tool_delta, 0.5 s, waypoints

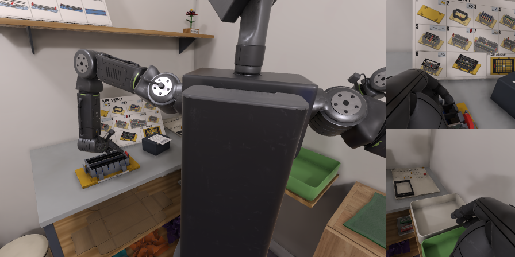R 464 219 663, -52 85 4, 11 2 99, 81, tips 13 -10 103, 18 89 104, 3 90 105, -11 90 102, -24 88 86. L -341 477 827, 55 69 47, 65 0 -76, 24, tips 13 -14 104, 13 -65 105, 5 -36 62, -9 -34 56, -18 -33 50. Base. Camera 578, 1 40 92, 100 -4 0

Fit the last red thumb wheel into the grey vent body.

R500500500t500500500i500500500r500500500 L601462501499433502501t500501500i500499500m500500500r500500500l501500499 B500500500
